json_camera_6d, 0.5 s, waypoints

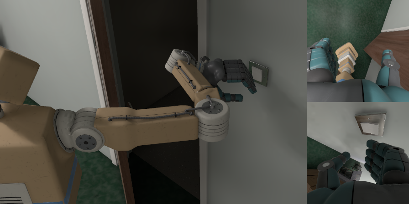R 326 -47 1538, 90 34 25, 43 -70 -57, 49, tips 0 -39 180, 43 36 183, 14 36 183, -14 36 183, -43 36 183. L -761 -62 1458, -2 60 80, 49 -69 53, 156, tips 0 97 180, 43 -93 183, 14 -93 183, -14 -93 183, -43 -93 183. Camera 2224, -8 -78 -62
{"right": {"position": [0.326, -0.047, 1.538], "rotation": [0.017, -0.621, 0.783, 0.428, -0.704, -0.567], "gripper": 0.049, "thumb": [0.000, -0.039, 0.180], "index": [0.043, 0.036, 0.183], "middle": [0.014, 0.036, 0.183], "ring": [-0.014, 0.036, 0.183], "little": [-0.043, 0.036, 0.183]}, "left": {"position": [-0.761, -0.062, 1.458], "rotation": [-0.869, -0.407, 0.281, 0.494, -0.692, 0.527], "gripper": 0.156, "thumb": [0.000, 0.097, 0.180], "index": [0.043, -0.093, 0.183], "middle": [0.014, -0.093, 0.183], "ring": [-0.014, -0.093, 0.183], "little": [-0.043, -0.093, 0.183]}}

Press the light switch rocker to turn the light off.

{"right": {"position": [0.347, -0.060, 1.553], "rotation": [0.016, -0.621, 0.783, 0.427, -0.704, -0.567], "gripper": 0.049, "thumb": [0.000, -0.039, 0.180], "index": [0.043, 0.036, 0.183], "middle": [0.014, 0.036, 0.183], "ring": [-0.014, 0.036, 0.183], "little": [-0.043, 0.036, 0.183]}, "left": {"position": [-0.760, -0.063, 1.458], "rotation": [-0.869, -0.407, 0.281, 0.494, -0.692, 0.527], "gripper": 0.156, "thumb": [0.000, 0.097, 0.180], "index": [0.043, -0.093, 0.183], "middle": [0.014, -0.093, 0.183], "ring": [-0.014, -0.093, 0.183], "little": [-0.043, -0.093, 0.183]}}
